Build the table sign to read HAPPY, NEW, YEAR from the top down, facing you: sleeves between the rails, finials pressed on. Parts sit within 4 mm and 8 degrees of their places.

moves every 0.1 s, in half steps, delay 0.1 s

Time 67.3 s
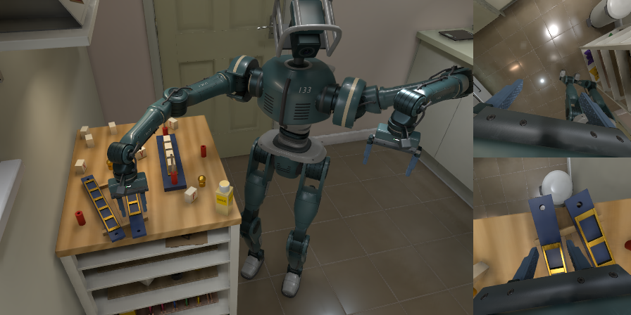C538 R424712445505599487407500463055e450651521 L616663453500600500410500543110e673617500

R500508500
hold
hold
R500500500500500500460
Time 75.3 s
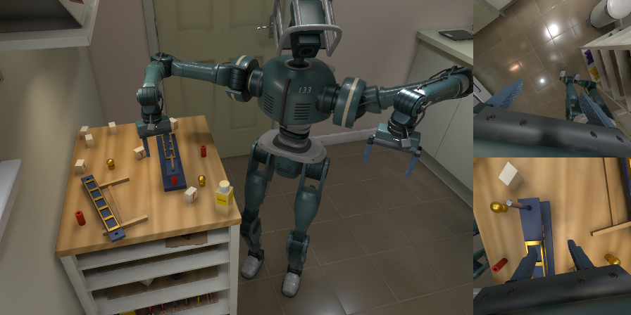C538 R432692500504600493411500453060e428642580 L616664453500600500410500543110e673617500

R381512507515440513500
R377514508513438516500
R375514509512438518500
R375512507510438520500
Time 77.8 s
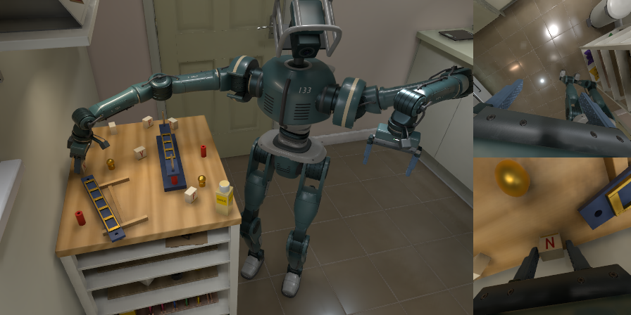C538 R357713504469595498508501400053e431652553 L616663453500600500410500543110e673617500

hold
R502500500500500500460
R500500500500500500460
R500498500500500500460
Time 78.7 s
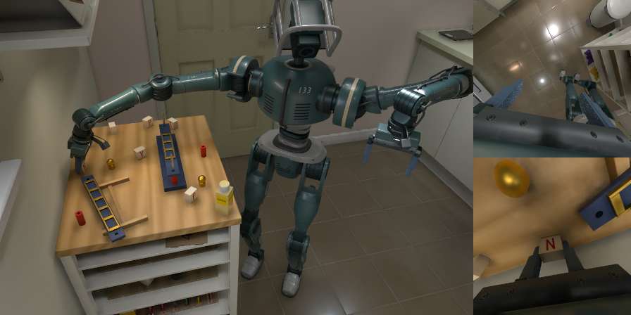C538 R357713504469595498508501400039e431652553 L616663453500600500410500543110e673617500

R506460501
R525448503
R551450502e485458560
R576458505502496500500
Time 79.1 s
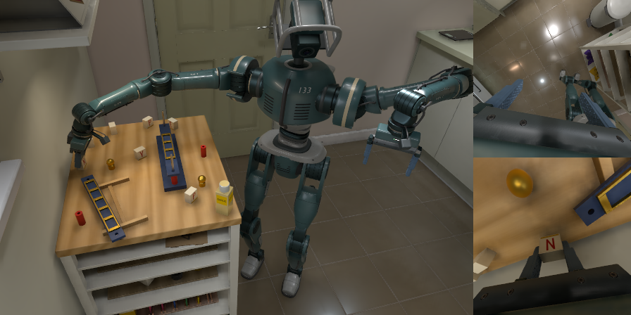C538 R360706504469595498508501400039e430648558 L616663453500600500410500543110e673617500

R593470506502492498500
R607476505500490498500
R617478505500490498500
R622478506500490498500
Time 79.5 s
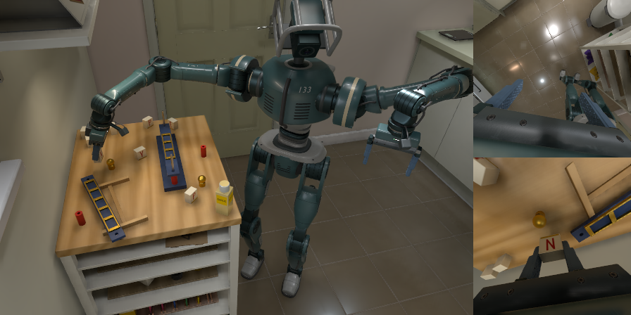C538 R379699505469595497513501401039e428643575 L616664453500600500410500543110e673617500

R624478506500490498500
R624478506502490500500
R624478506502490498500
R624478506502490498500
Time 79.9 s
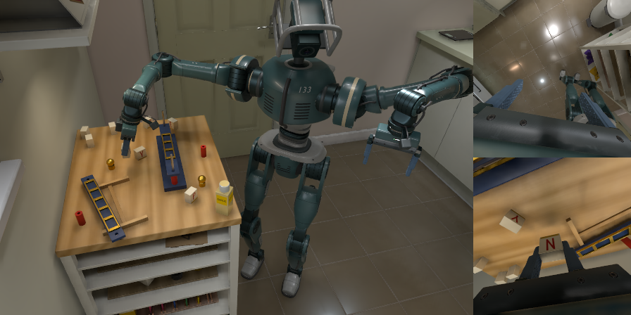C538 R406694506469595494520501402039e429643584 L616663453500600500410500543110e673617500

R624480506502490498500e502484498
R613482506500492498500
R597486505500494498500
R568496503
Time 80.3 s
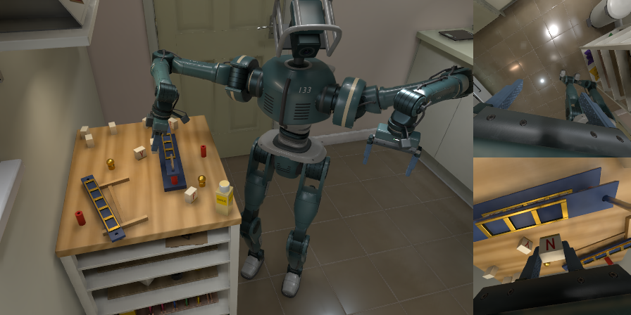C538 R434689507470595492527500404039e429640584 L616663453500600500410500544110e673617500

R539506500
R516506499
R504502499
hold
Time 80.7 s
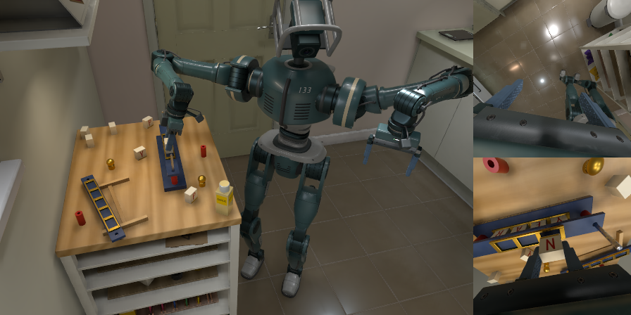C538 R442689508471595492528500404039e429640582 L616663453500600500410500543110e673617500

hold
hold
R500508500502500502500
R498516500
R498518500
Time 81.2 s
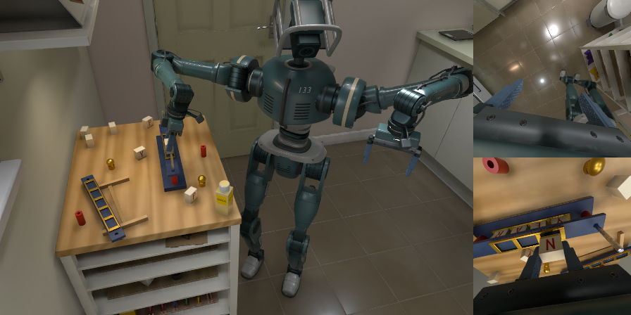C538 R442691508471595493528502404039e429640582 L616663453500600500410500543110e673617500

R500516500
R500514500
R500510500
R500506500
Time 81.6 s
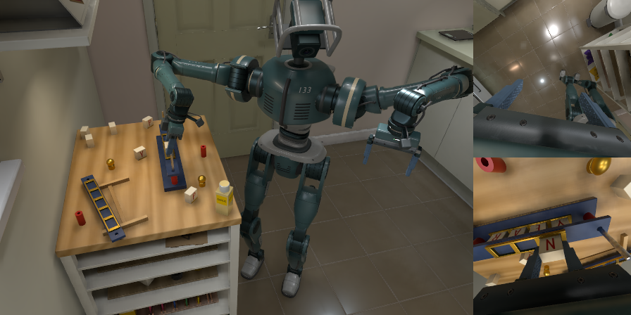C538 R442694508471595493528502404039e429641581 L616663453500600500410500544110e673617500

hold
hold
R500502500500500500514
hold
hold
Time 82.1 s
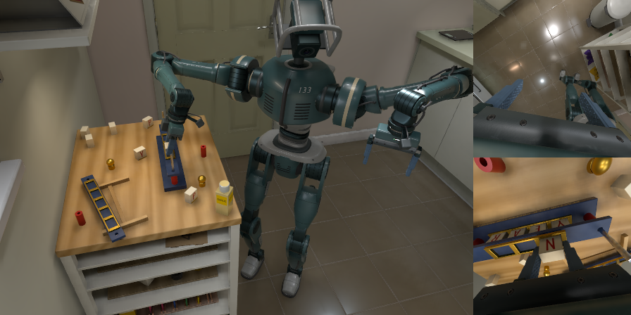C538 R442694508470595493528501404046e429641582 L616663453500600500410500543110e673617500

hold
R500490500
R500470500
R509460502500502498500
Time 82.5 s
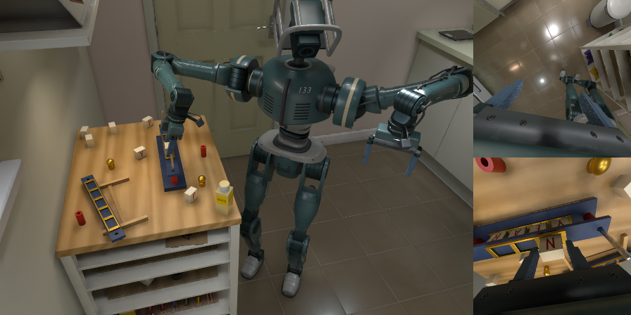C538 R442692508471595493528501404053e429640582 L616663453500600500410500543110e673617500

R524464507503504493500
R537476513505510483500
R550488517505518473500
R556504526507526466500
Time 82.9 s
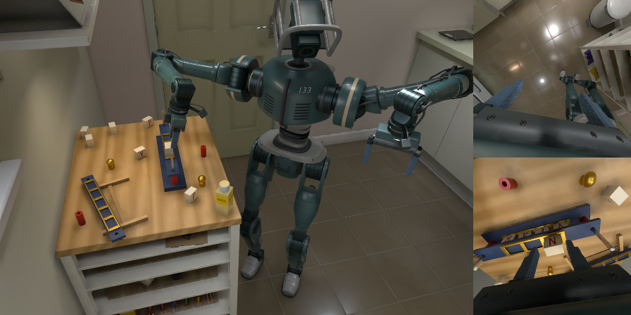C538 R448686510479598496523501403053e429639581 L616663453500600500410500543110e673617500

R558518537506528460500
R556526546503530455488
R551532549501532453500
R547534550499532453500
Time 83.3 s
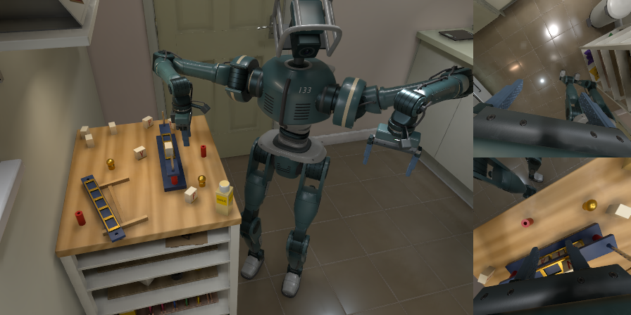C538 R462691519515599500497500400043e430645591 L616663453500600500410500543110e673617500

R544534548495530454500
R540534545495526462500
R535536542497518474500
R527534531497510484500
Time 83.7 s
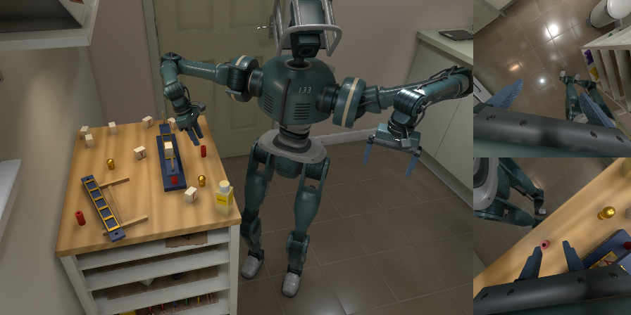C538 R470698528539592492479500402041e433651605 L616663453500600500410500543110e673617500

R514528520
R504518509
hold
hold
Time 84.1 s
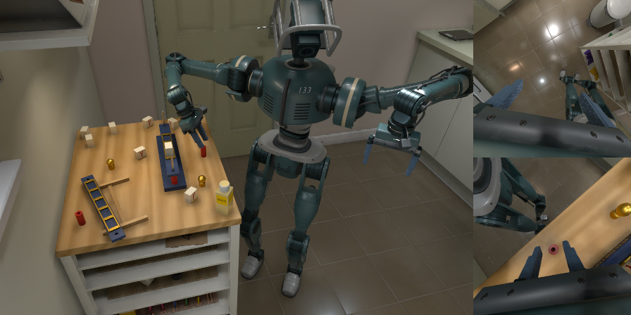C538 R472703532543590490477500403041e437654613 L616663453500600500410500543110e673617500

R500500500
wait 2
R500514500500500500493
R500530500
R500534500
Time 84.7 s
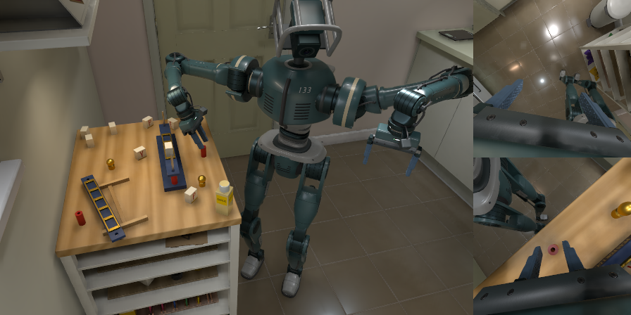C538 R473706532543590490477500403034e437654612 L616663453500600500410500544110e673617500

R500532500500500502500
R500524500
R500516500
hold
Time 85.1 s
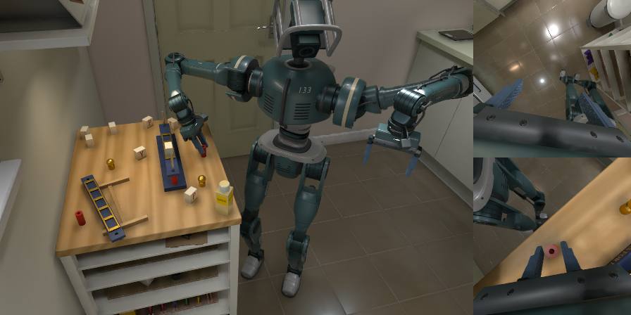C538 R473711532542590490477500403034e437654612 L616663453500600500410500543110e673617500

hold
R500500500500500500466
hold
hold
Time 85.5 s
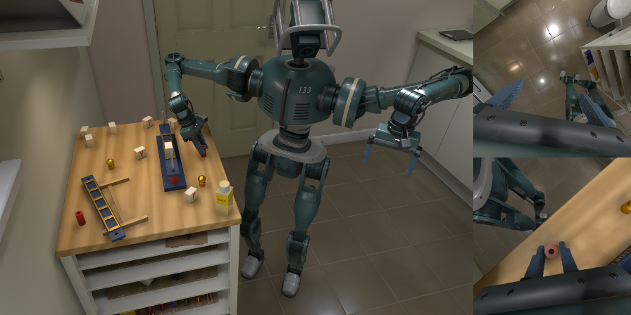C538 R473712532542590490477500403024e437654612 L616663453500600500410500543110e673617500

hold
hold
hold
R500482500
R498460500
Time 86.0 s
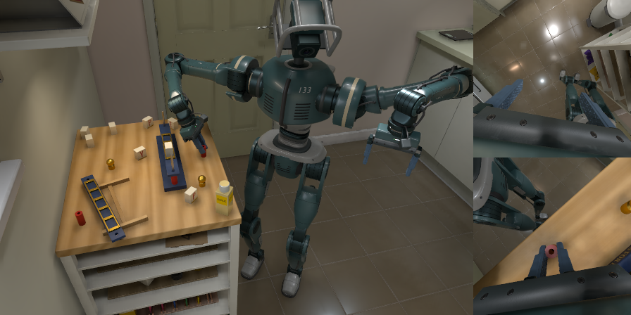C538 R472710532542590490477500403020e437654612 L616663453500600500410500543110e673617500

R491436506e508508509
R480420514500504500500e512516518
R459416529500520500500
R437422541502540498500
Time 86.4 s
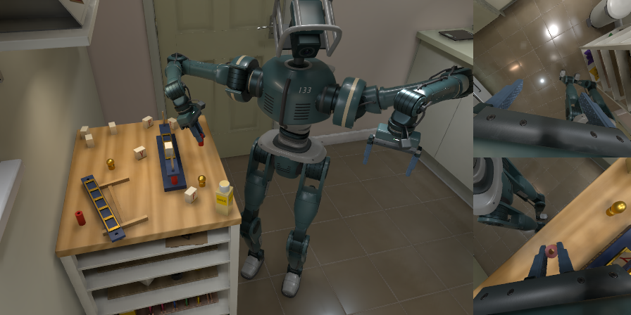C538 R467694535541590487470500404020e440657617 L616663453500600500410500543110e673617500

R424434550502558498500
R417442553502568500500
R411446556500574502500e548536547
R411448556500574500500e540522535
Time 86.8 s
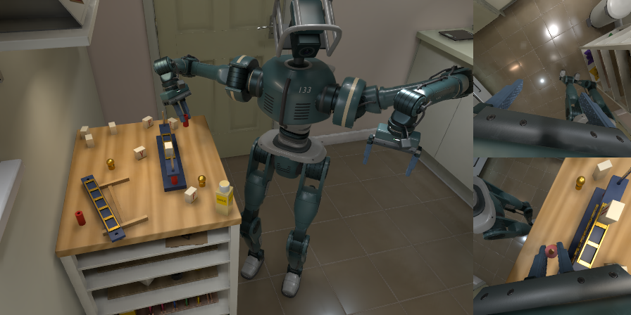C538 R452682545533590471434500424020e448663627 L616663453500600500410500544110e673617500

R409448557502574500500e536492538
R411452556502570500500e534466536
R428466549500546502500e528458529
R446482537500520502500e521462522
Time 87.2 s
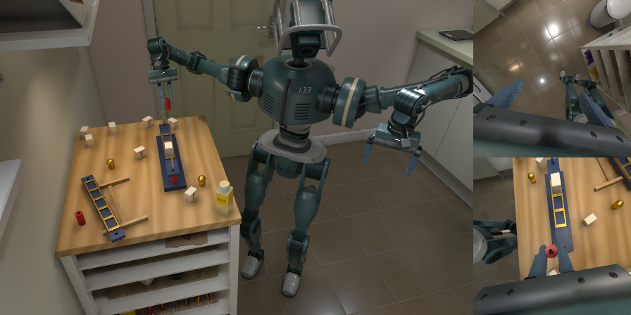C538 R432670559514590458405501469020e458660637 L616663453500600500410500543110e673617500

R467500521e513474512
R485512509e510494508
R495512503
hold
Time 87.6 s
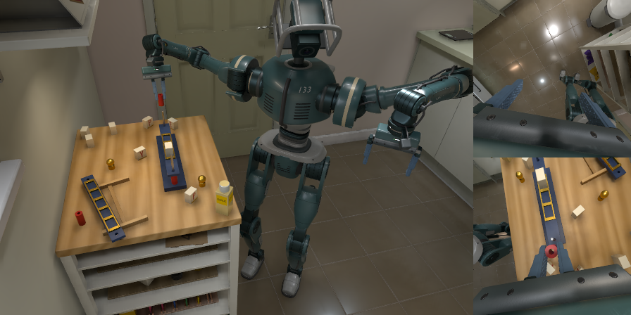C538 R427672562513590458404500471020e460658639 L616664453500600500410500544110e673617500

hold
hold
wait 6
R506502487
R509504474
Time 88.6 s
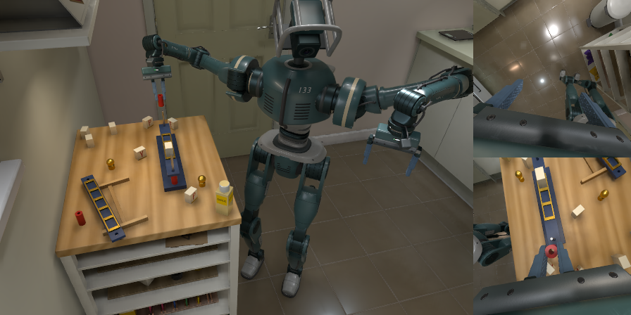C538 R427672562513590458404500471020e460658639 L616663453500600500410500543110e673617500

R509506474
R508506478
R506510487
R501514496
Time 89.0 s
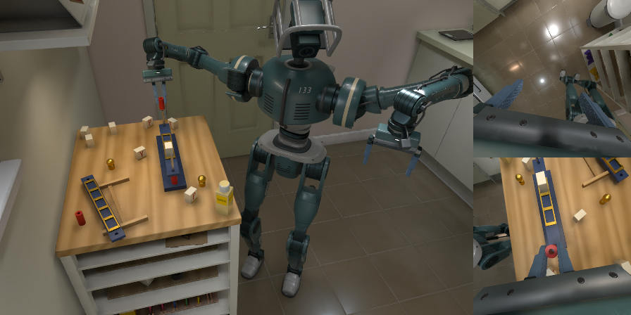C538 R429673556513590458404500471020e458657637 L616663453500600500410500543110e673617500

R500514500
R500512502
hold
R500502500
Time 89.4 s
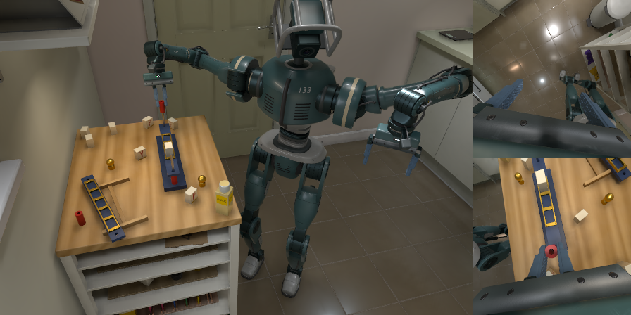C538 R429676556513590458404500471020e459657638 L616663453500600500410500543110e673617500

hold
hold
R500514500
R500530500
R500548500
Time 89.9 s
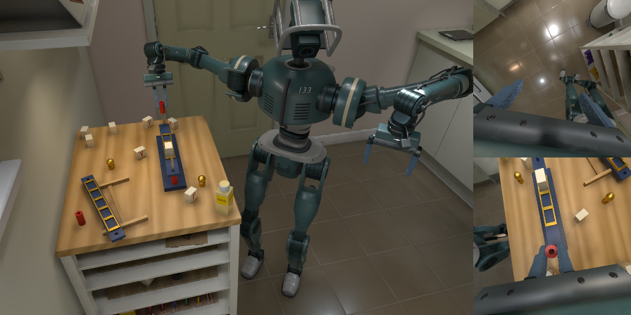C538 R429677556513590458404500471020e459657638 L616663453500600500410500543110e673617500

R500558500e516510511
R500552502e514510507
R500538500e509506506
R500528500
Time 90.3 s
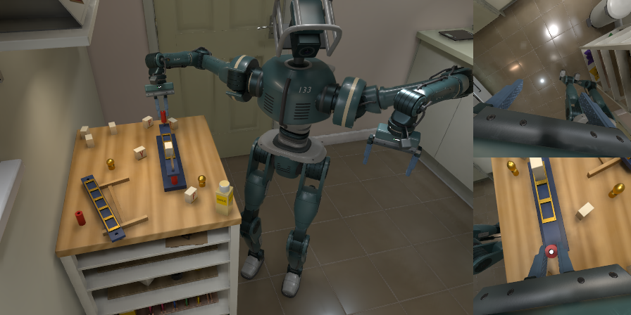C538 R429689556513590458404500471020e463658640 L616663453500600500410500543110e673617500

R500518500
hold
hold
R500502500
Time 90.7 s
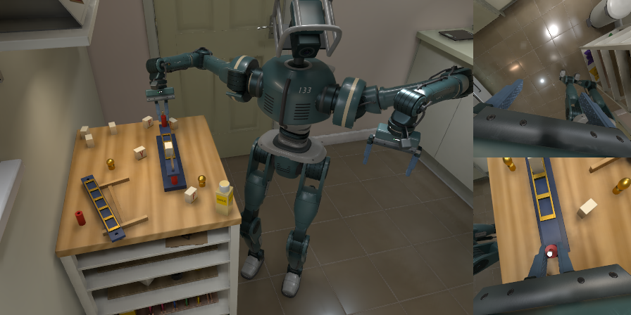C538 R430692556513590458404500471020e463659641 L616663453500600500410500543110e673617500

hold
hold
R498502500500500500515
hold
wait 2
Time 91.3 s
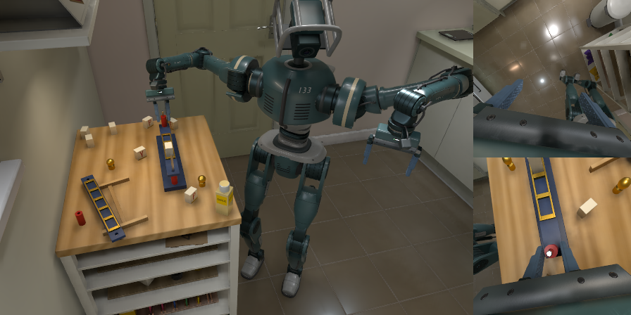C538 R429693556513590458404500471035e463659641 L616663453500600500410500544110e673617500

R502490500500500500525
R502472500
R498450500
R491430498e476496484
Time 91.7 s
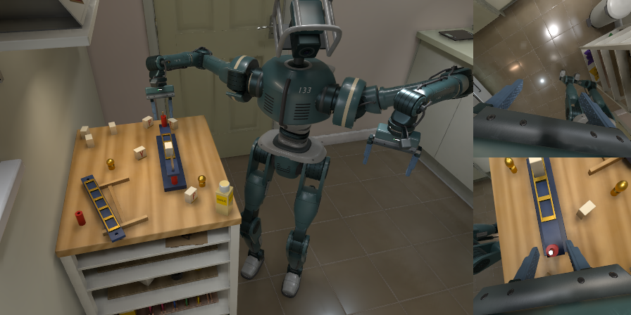C538 R429689556513590458404500471057e463658641 L616663453500600500410500543110e673617500

R478432494502508502500e469494478
R461450489507522503500
R446476486511534502500
R440498483513542502500
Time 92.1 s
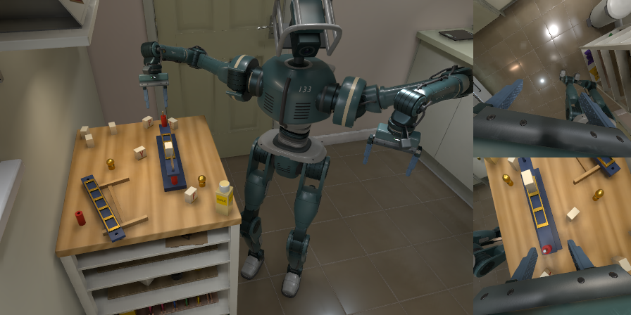C538 R423676554507592460402500482060e457656636 L616663453500600500410500543110e673617500

R426518478515550503500
R413536471519562502500
R405546464520570500500e445488438
R405554462522574498500e439496420
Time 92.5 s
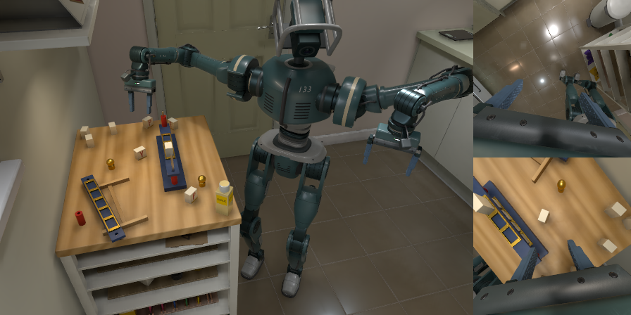C538 R403682548491597476405498530060e445651624 L616664453500600500410500543110e673617500

R407556463523576493500
R409556463523576491500
R413554464520572490500
R422550467516566489500
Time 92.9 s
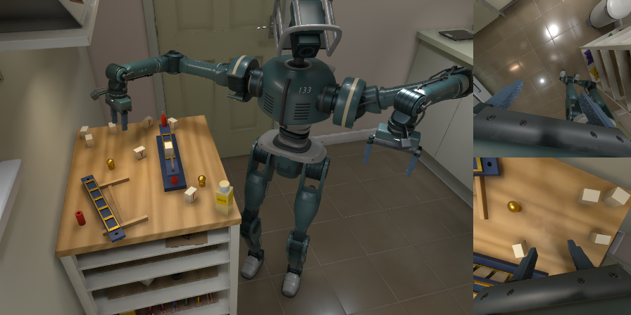C538 R384694540490600498435495576060e432651602 L616663453500600500410500544110e673617500

R428548467514558487500
R437544470508542490500
R448538476505526495500
R466526484502512498500
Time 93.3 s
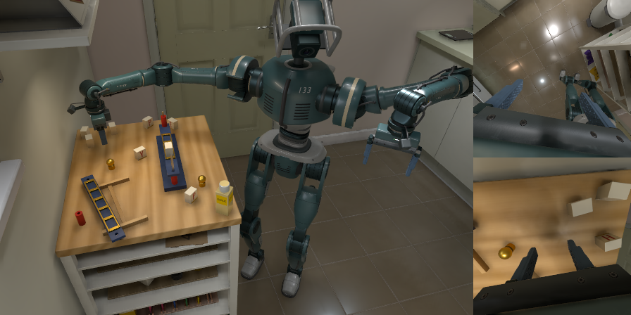C538 R371703534499600507461493592060e428653583 L616663453500600500410500544110e673617500

R482516493
R491508498500500502500
hold
hold
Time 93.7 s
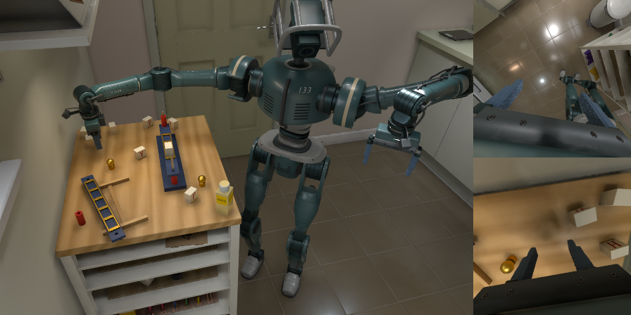C538 R368706533499600508465492593060e428654574 L616663453500600500410500544110e673617500

R500500500
hold
hold
R498492509
R491482518498498502500
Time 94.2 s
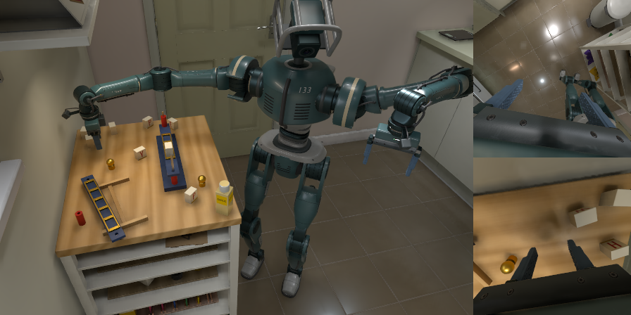C538 R368706533499600508464492593060e428654574 L616663453500600500410500543110e673617500

R474482525491496514500
R459488529483492528500
R451490530478490535500
R451490530476490535500
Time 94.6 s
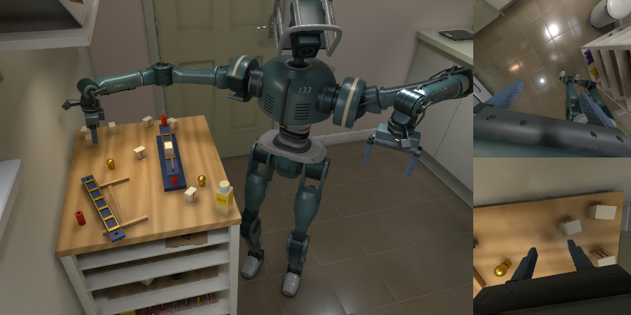C538 R360702539482598497460496592060e429653588 L616663453500600500410500544110e673617500

R455492531479490529500
R463498530485492519500
R475508519492496510500
R488514511
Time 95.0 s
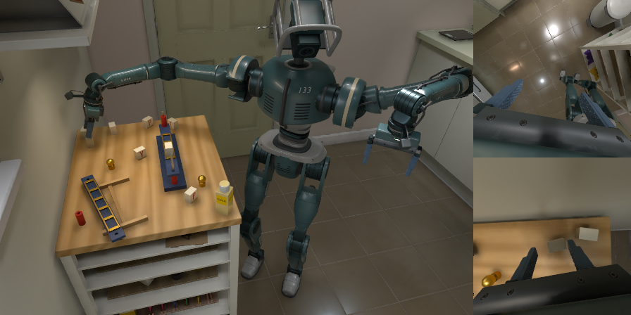C538 R352702545467593485456499590060e431653597 L616663453500600500410500543110e673617500

R496510503
hold
hold
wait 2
R500518502500500500494
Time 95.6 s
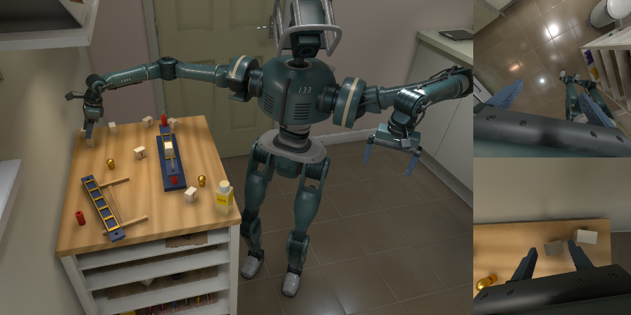C538 R351704546467593484456500590060e431653598 L616663453500600500410500544110e673617500

R500534502500498500500
R500542502
R500540500
R500528498
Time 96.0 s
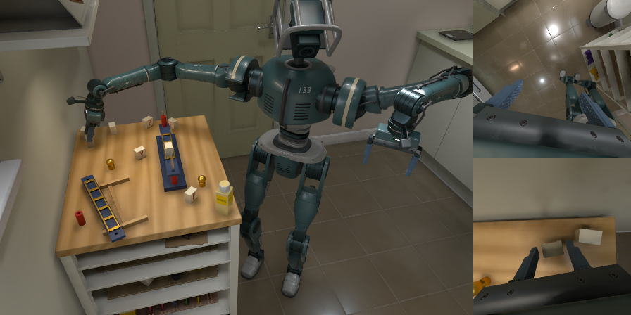C538 R351710546467593484455499589054e431654598 L616663453500600500410500544110e673617500

R500518500
R500508500
hold
hold
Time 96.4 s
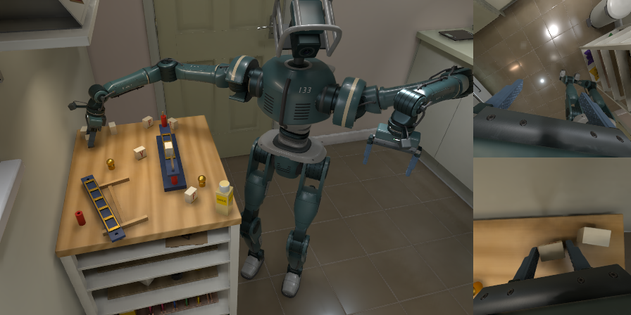C538 R351714546467593484455500589054e431655598 L616663453500600500410500543110e673617500

R500500500500500500460
R500500500500500500460
R500500500500500500460
R500500500500500500460
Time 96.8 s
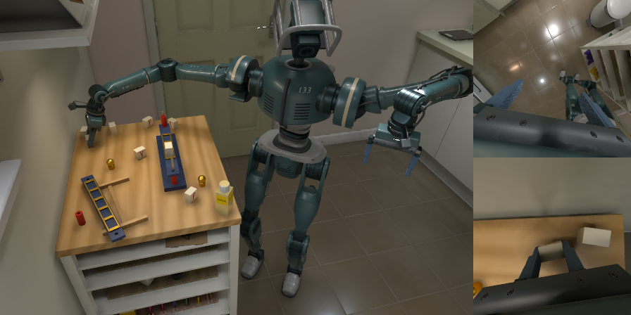C538 R351714546467593484455500589040e431655598 L616663453500600500410500543110e673617500

hold
hold
R502482502
R508464500
R525458495500498500500
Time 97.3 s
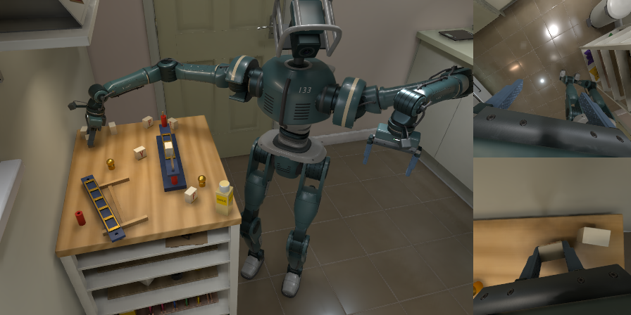C538 R352713546467593484455499589039e431654598 L616663453500600500410500543110e673617500

R545464489500490502500
R558472486500462500500
R566478485500434500500
R570482484500420500500
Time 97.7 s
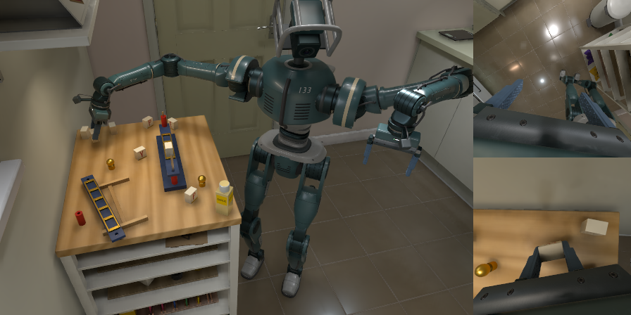C538 R362704543470593478438499579039e435651608 L616663453500600500410500544110e673617500

R574484483500416500500
R574484483500414498500
R575484485500414498500e507504513 Le500500500
R573484486500416498500
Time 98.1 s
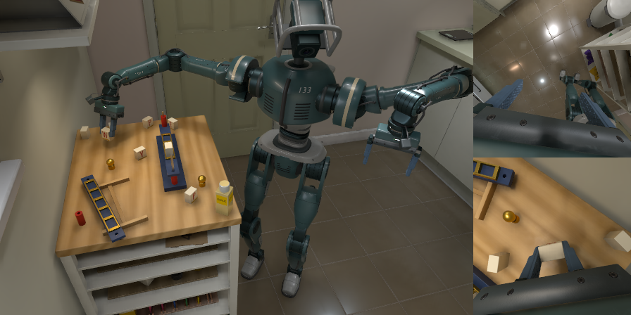C538 R378701540489593465404499527039e437650613 L616663453500600500410500543110e673617500

R573484488500418500500
R575486489500416500500
R573484489500416500500
R574486491500416498500
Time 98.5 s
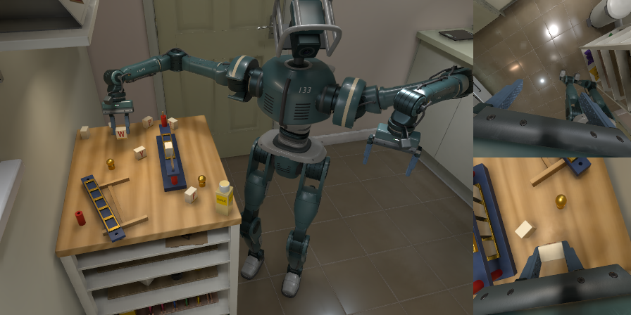C538 R394697537512593465406499465039e437650613 L616663453500600500410500543110e673617500

R572486492500416498500
R570484494500416500500
R570484494500416500500
R569486497502418500500
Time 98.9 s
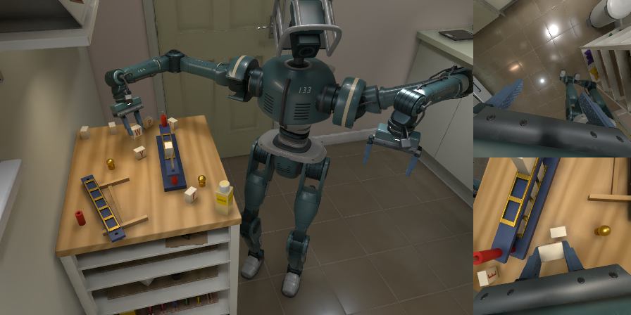C538 R408694536529593477440499420039e436650610 L616663453500600500410500543110e673617500

R567486497502418500500
R567486497500416500500
R566486495500422500500
R564486493502444500500
